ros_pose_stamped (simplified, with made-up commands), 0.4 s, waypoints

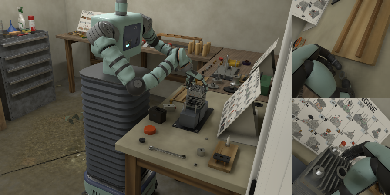R 478 2 174, 5 8 -100, 100 -2 5, 81, tips 13 -10 103, 18 89 104, 4 89 105. L 320 418 -2, 0 0 -100, -87 50 0, 13, tips 14 -21 91, 14 -57 91, 5 -37 62. Base. Camera 817 -1274 694, -41 82 -41, 89 46 3
right_pose: {position: {x: 0.4781, y: 0.0025, z: 0.1744}, orientation: {x: -0.714, y: -0.698, z: -0.045, w: 0.012}}
right_gripper: {position: 0.0806}
right_thumb: {thumb_x: 0.0128, thumb_y: -0.0103, thumb_z: 0.1030}
right_index: {index_x: 0.0176, index_y: 0.0891, index_z: 0.1039}
right_middle: {middle_x: 0.0036, middle_y: 0.0894, middle_z: 0.1053}
left_pose: {position: {x: 0.3205, y: 0.4185, z: -0.0022}, orientation: {x: -0.499, y: 0.867, z: 0.000, w: 0.000}}
left_gripper: {position: 0.0131}
left_thumb: {thumb_x: 0.0137, thumb_y: -0.0212, thumb_z: 0.0907}
left_index: {index_x: 0.0143, index_y: -0.0571, index_z: 0.0914}
left_middle: {middle_x: 0.0051, middle_y: -0.0367, middle_z: 0.0622}
base: {forward: 0.0000, left: 0.0000, turn_left: 0.000}

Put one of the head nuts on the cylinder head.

right_pose: {position: {x: 0.4779, y: 0.0021, z: 0.1744}, orientation: {x: -0.714, y: -0.698, z: -0.045, w: 0.012}}
right_thumb: {thumb_x: 0.0127, thumb_y: -0.0103, thumb_z: 0.1030}
right_index: {index_x: 0.0176, index_y: 0.0891, index_z: 0.1038}
right_middle: {middle_x: 0.0037, middle_y: 0.0896, middle_z: 0.1055}
left_pose: {position: {x: 0.3200, y: 0.4181, z: -0.0031}, orientation: {x: -0.500, y: 0.866, z: 0.002, w: -0.001}}
left_gripper: {position: 0.0059}
left_thumb: {thumb_x: 0.0147, thumb_y: -0.0257, thumb_z: 0.0907}
left_index: {index_x: 0.0143, index_y: -0.0521, index_z: 0.0923}
left_middle: {middle_x: 0.0048, middle_y: -0.0367, middle_z: 0.0615}
base: {forward: 0.0003, left: -0.0001, turn_left: 0.000}
